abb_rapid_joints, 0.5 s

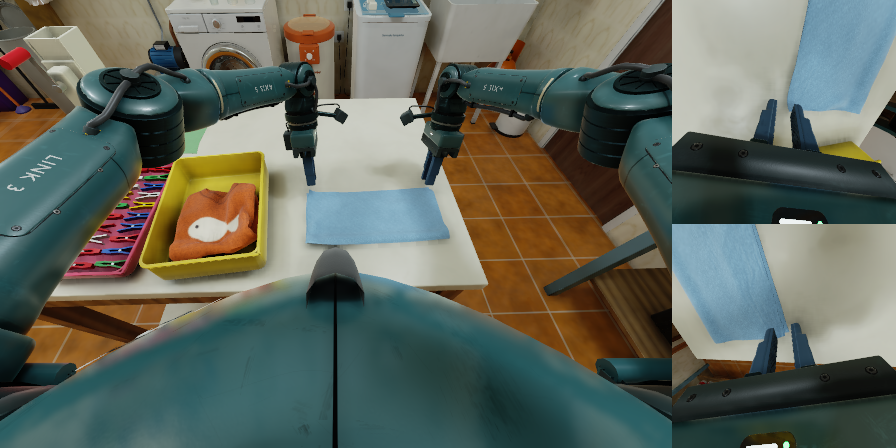R joints 89 21 -118 44 -59 87 -73, 555 -231 911, -32 7 -94, 95 2 -32, 20. L joints 87 2 -113 37 -59 87 -57, 546 59 919, -32 -8 -94, -95 -2 32, 20. Torso joints 440. Base. Head 0 55. Camera 102 0 1357, 57 0 -82, 0 -100 0
T_ROB_R: MoveAbsJ [89.3,20.7,-118.4,43.5,-58.9,86.8,-73.0], vmax, fine, tool0;
T_ROB_R: g_MoveTo 19.6;
T_ROB_L: MoveAbsJ [87.3,1.9,-112.8,37.4,-59.0,87.2,-57.1], vmax, fine, tool0;
T_ROB_L: g_MoveTo 19.7;
Set_torso [439.8];
Set_base [0.0,0.0,0.0];
Set_head [-0.1,55.0];

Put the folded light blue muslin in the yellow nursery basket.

T_ROB_R: MoveAbsJ [99.3,29.3,-122.1,64.1,-61.5,75.4,-64.4], vmax, fine, tool0;
T_ROB_L: MoveAbsJ [96.1,9.9,-115.4,58.9,-61.7,76.6,-46.4], vmax, fine, tool0;
Set_base [0.0,-0.2,0.0];
Set_head [-0.2,55.0];
